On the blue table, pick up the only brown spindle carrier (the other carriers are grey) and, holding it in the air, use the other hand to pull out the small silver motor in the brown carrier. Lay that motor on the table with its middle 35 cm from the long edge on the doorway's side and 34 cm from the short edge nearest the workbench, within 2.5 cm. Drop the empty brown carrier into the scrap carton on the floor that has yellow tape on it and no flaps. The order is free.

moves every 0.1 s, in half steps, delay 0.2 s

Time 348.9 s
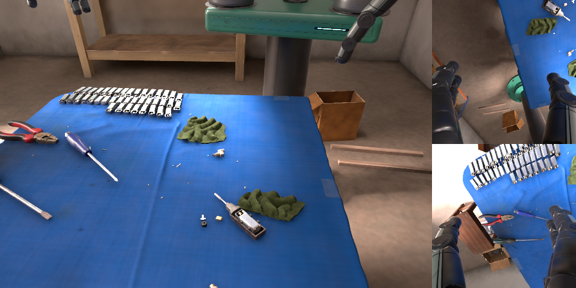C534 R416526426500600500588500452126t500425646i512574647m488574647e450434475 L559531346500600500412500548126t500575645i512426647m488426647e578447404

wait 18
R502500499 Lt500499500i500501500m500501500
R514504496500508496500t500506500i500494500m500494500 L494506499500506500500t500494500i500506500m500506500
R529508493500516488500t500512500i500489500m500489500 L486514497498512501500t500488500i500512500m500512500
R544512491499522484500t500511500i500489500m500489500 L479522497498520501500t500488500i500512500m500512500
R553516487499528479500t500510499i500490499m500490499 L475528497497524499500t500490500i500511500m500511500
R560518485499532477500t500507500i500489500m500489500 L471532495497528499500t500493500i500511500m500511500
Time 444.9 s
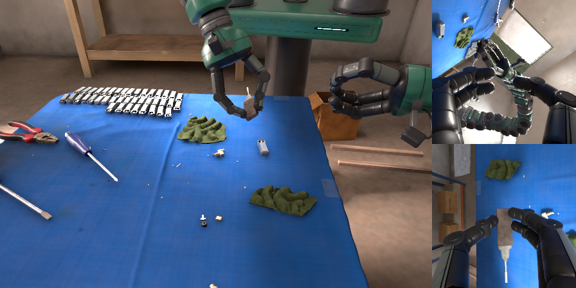C534 R515566381530585457407536504015t500483645i512514646m488516646e504457448 L543548363407510535473416453023t500521629i512481630m488480630e620501384

R520518506500506540500 L500500500464504514500
R519520507497508540500 L500500500464504514500
R517522508498508537500 L500500500465504513500
R519522507499506536500 L500500500468502513500
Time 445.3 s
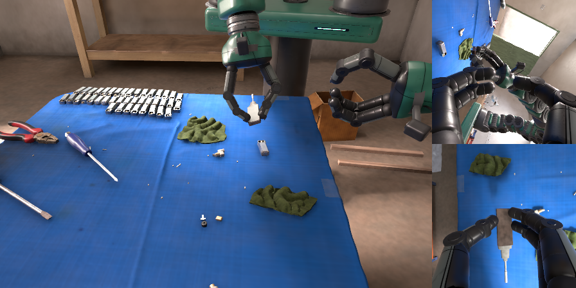C534 R517570382504589455401509508015t500483645i512514646m488516646e527458451 L543548363407510536481404478023t500521629i512481630m488480630e620501385

R516526506498506534500 L500500500468502513500
R515538505498504530500e582576535 L500500500467504512500
R510550505498504523500e551572520 L500500500465504513500
R507552503e522552500 L500500500464504514500
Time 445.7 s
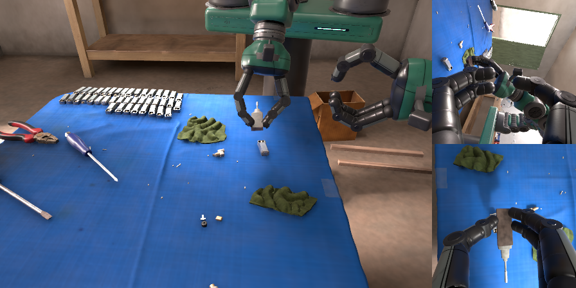C534 R519576384481587454402485512015t500483645i512514646m488516646e549472459 L543548363407510535490401501023t500521629i512481630m488480630e620501385

R504546502e504530488 L500500500464504514500e505498497
R501532502e497516485 L500500500465504513500e507496496
R502520499e498510489 L500500500465504513500e505498497
R500518500500500500500m500473487e498508489 L500500500464504514500
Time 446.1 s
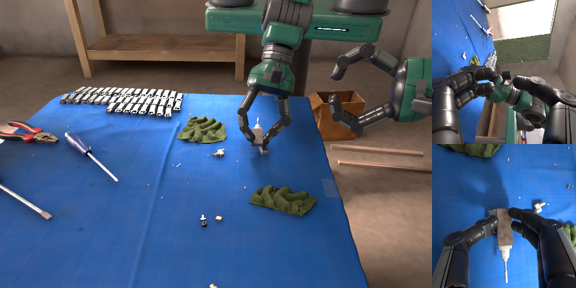C534 R520584384476586454403480513015t500484644i512514646m488516646e551479458 L543548363407510535499403524023t500521629i512481630m488480630e620501385

R498520501t500523489m500472486e497512492 L500500500470502512500
R497518502t500524488i500479490m500474488e498514497 L500500500483502506500
Re497516499
hold
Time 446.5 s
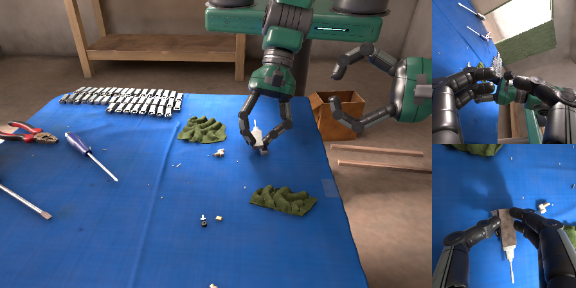C534 R521585384477585453403481513013t500488641i512516647m488520648e551479456 L543548363407510535508411546023t500521629i512481630m488480630e621501385

L500502500
hold
hold
R493510504
R492506503e498502497
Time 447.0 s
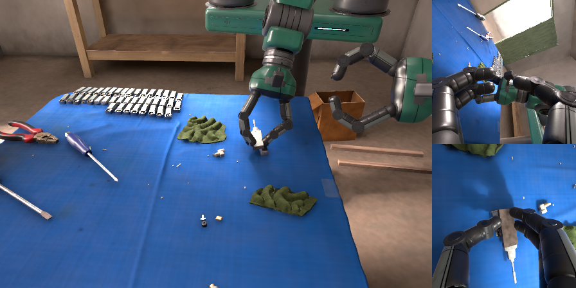C534 R521585384477585453403481513013t500488641i512516647m488521648e551479456 L543548363407510535508412546023t500521629i512481630m488480630e620501384

R494502502e498496494
R497496502e500494496 L500500500
R497492502e501494502
R498490501e502492503
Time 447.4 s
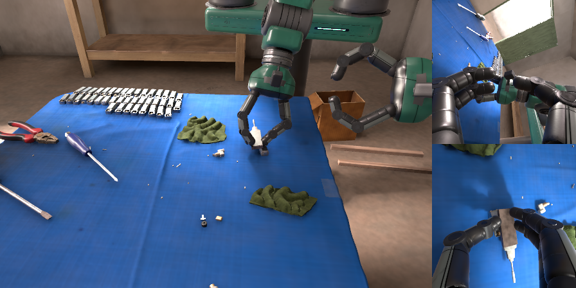C534 R520585384477586454403481513014t500488642i512516647m488520648e551478455 L543548363407510535508412546023t500521629i512481630m488480630e620501384

R498486501e502490503 L500500500
R500484500e502488503
R500488500e502492503
Re501498502
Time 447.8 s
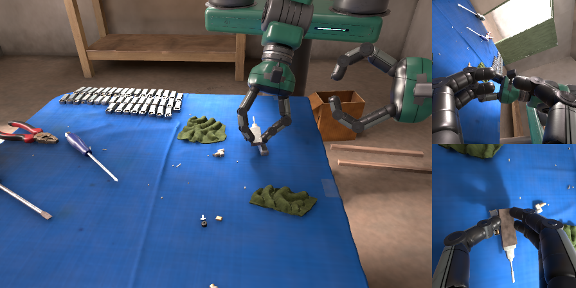C534 R520583384477586454403480513014t500487642i512516647m488520648e551476456 L543548363407510535508412546023t500521629i512481630m488480630e620501384

hold
hold
R493486504 Lt500504500i500496500m500496500
R488470508 Li500495500
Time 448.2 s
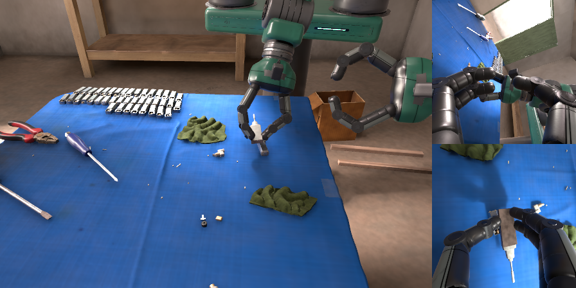C534 R520582384476586454403480513014t500487642i512516647m488520648e551475456 L543548363407510535508412546023t500521629i512481630m488480630e620501384

R483448514 Lt500504500
R475434521
R460432538503500501500
R444444557506498501500
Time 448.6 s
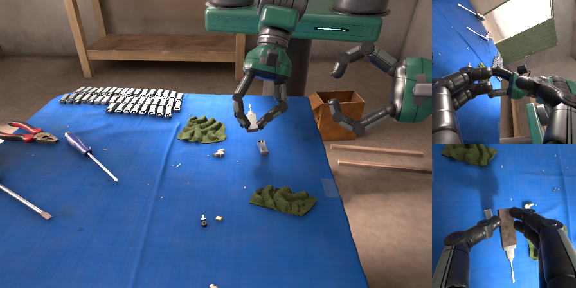C534 R517572387477585453403481513014t500487642i512516647m488520648e548465458 L543548363407510535508412546031t500525629i512476630m488477630e620501384

R434464571510496501500
R427488583512494500500t500524487i500479490m500473488
R427498583512494500500
R425500587513494499500
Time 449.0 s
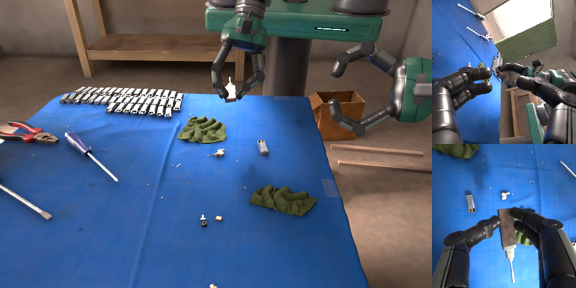C534 R504565401479588457402481509014t500487642i512516647m488520648e533450462 L543548363407510535508412546032t500525629i512476630m488476630e620501384

R426500584513494499500
R427504585513494499500
R426502584512494500500
R422500586513494499500
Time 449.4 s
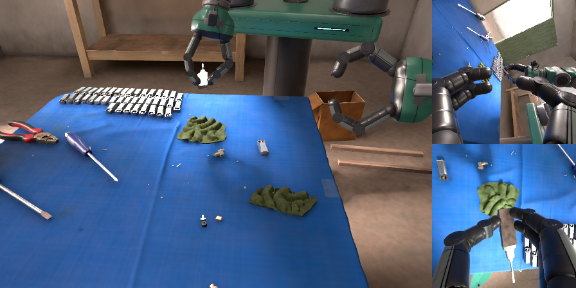C534 R490565418483591463402482502014t500488642i512516647m488520648e513444468 L543548363407510535508412546032t500525629i512476630m488476630e620501384

R424500585513494499500
R424502585513492499500
R424502585513492499500 L498504504501496494500
R423502588513494499500 L494508506500492488500
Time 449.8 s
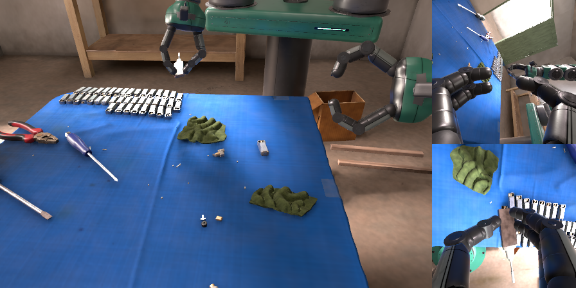C534 R474565436486594469401484495014t500488642i512516647m488520648e494440478 L543548363407510535508412546032t500525629i512476630m488476630e620501384

R424502585513494499500 L492510510500490481500
R422500586513494499500 L490514511499488477500
R422500586512494500500 L486518516500486474500
R423502588512494500500 L487518513499484472500
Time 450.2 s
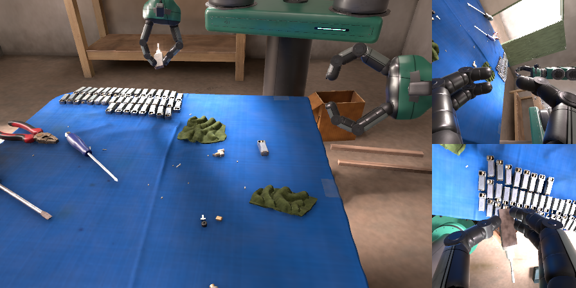C534 R459565454489596476402486489014t500488642i512516647m488520648e477438488 L542551364407521529495411546032t500525629i512476630m488476630e620492387

R425504587513494499500 L485516514499484469500
R424506585513494499500 L488518515499484469500
R424514585513494499500 L486516516499484472500
R429524586513494499500 L486520516500486471500
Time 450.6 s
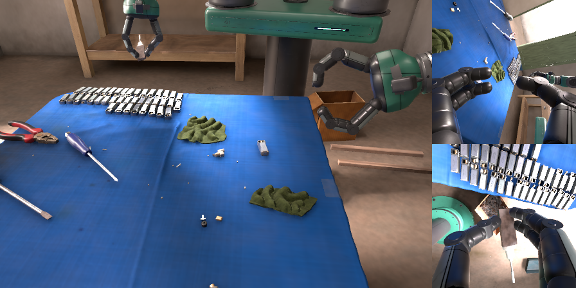C534 R445566471491598483402488483014t500488642i512516647m488520648e462438500 L539555367410539518472415544032t500525629i512476630m488476630e616480393

R437542583512494500500 L485518514499486469500
R445558576512494500500 L487518513499484469500
R459578565510496501500 L486520516500484471500
R473594553508496502500 L485518514500484471500
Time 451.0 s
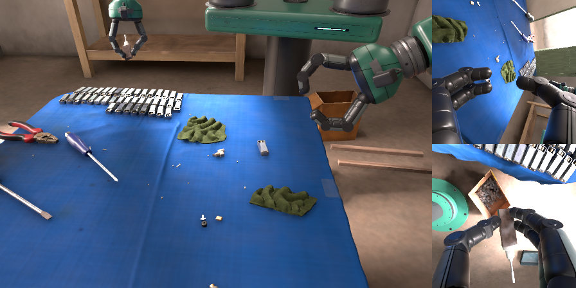C534 R432574488494599489403491478014t500488642i512516647m488520648e448444508 L536560370418556509451422539032t500525629i512476630m488476630e609471399

R487602539506498501500 L484518515499486469500
R499608527506498501500 L484520515499484469500
R505610516 L484518513498484471500
R514612510501500502500t500524486i500480491m500474489 L485518514500484471500
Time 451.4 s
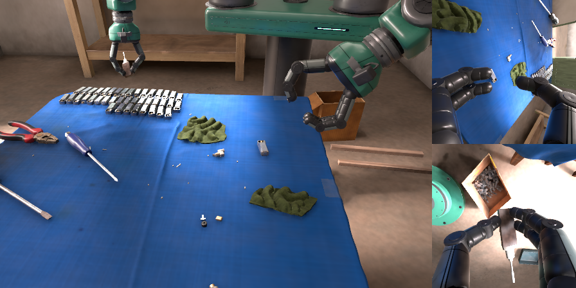C534 R428594496494600493403493475014t500488642i512516647m488520648e435462504 L533564373430572500432434533032t500525629i512476630m488476630e598463406

R514612507e471616459 L484520515500484471500
R516610506 L484520515500484471500
R518612505 L484520513500484471500
R516612506 L484520515499484472500
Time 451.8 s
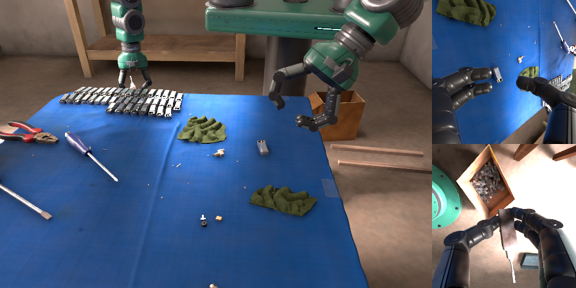C534 R431617497494600494403493475013t500488642i512516647m488521648e428485496 L531569375446584493417449524032t500525629i512476630m488476630e583458413

R517612508 L483520514499484472500
R518610505 L484518513500484471500
R518612505 L484518513500486471500
R515610505 L484520513499484472500
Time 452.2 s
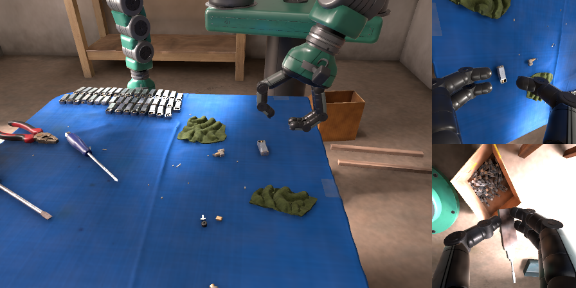C534 R435640498495600494403493475013t500488642i512516647m488521648e425510491 L528573378465593488407466514032t500525629i512476630m488476630e564458423

R518610505 L483522514499484472500
R519610507 L483520514499484472500
R515606505 L488520515501486476500
R515594505 L488516510500488481500
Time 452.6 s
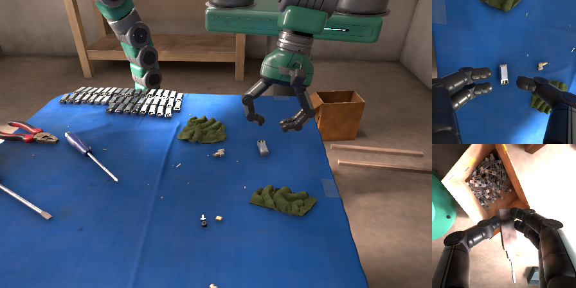C534 R438663499494600494403493475013t500488642i512516647m488521648e425535488 L525577381486598485401487504032t500525629i512476630m488476630e548464435

R514578503 L492516510502490484500
R508556502 L492510505500492488500
R506530501 L497506502
R500510500
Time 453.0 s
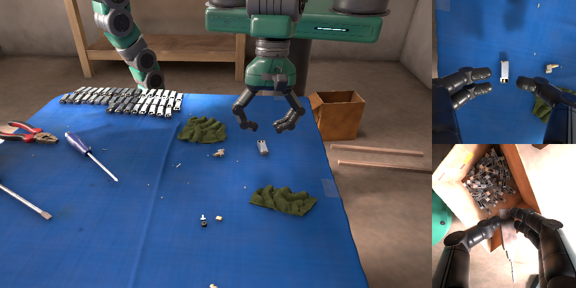C534 R441680500494600494403493475013t500488642i512516647m488521648e427552489 L523580383500599484400499496032t500525629i512476630m488476630e543470438

R500502500
hold
Rt500519490i500484493m500479492 L499502498
Rt500507497i500495498m500493498 L499518498502498499500e496506486
